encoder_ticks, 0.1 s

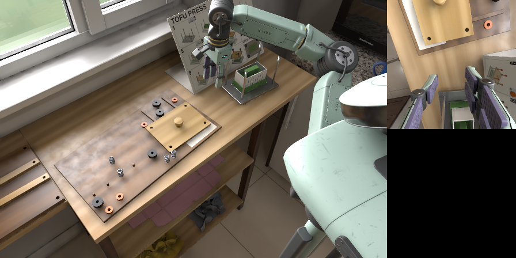R joints 46 117 -71 95 -62 103 -39, 690 73 157, 4 1 -100, 99 10 4, 44. Torso joints 586. Base. Camera -40 484 864, 59 -27 -76, -41 -91 1
2568,3374,1245,3127,1339,3223,1609,44,586,0,0,2048

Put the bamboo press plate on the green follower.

2513,3362,1239,3167,1326,3199,1704,44,586,0,0,2048
